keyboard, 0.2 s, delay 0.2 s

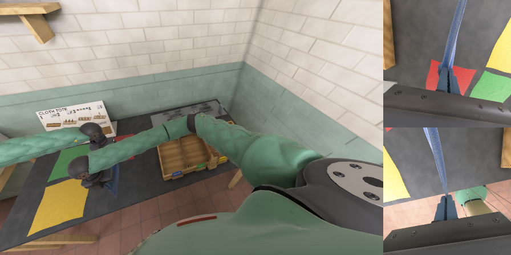R -408 674 209, 0 100 0, 95 0 32, 3. L -471 675 388, 0 100 0, -95 0 -32, 2. Base. Head -20 48. Camera 865, 1 75 66, 100 -1 0

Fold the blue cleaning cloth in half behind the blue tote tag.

R> d21 f5 w17 z2 L> d20 f4 w18 z3
